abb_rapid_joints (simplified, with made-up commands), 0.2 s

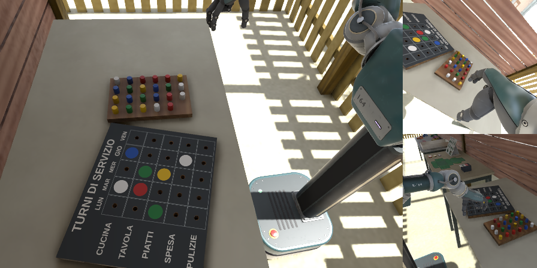R joints 34 126 -31 130 102 -43 26, 379 -358 269, 0 0 -100, 100 0 0, 84, tips 15 -4 124, 23 93 126, 6 97 125, -10 40 66, -21 39 60. Torso joints 658. Base. Camera 613 329 715, -15 -55 -82, -98 17 7
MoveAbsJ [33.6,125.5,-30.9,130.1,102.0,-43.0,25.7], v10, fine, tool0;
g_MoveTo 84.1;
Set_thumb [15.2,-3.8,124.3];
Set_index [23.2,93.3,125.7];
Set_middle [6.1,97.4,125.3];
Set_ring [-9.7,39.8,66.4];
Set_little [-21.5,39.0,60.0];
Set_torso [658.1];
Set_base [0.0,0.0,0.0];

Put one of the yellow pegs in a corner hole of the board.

g_MoveTo 63.8;
Set_thumb [15.1,8.5,124.3];
Set_index [23.8,83.1,125.7];
Set_middle [6.1,85.8,125.3];
Set_ring [-9.8,39.8,66.1];
Set_little [-21.3,39.0,59.9];
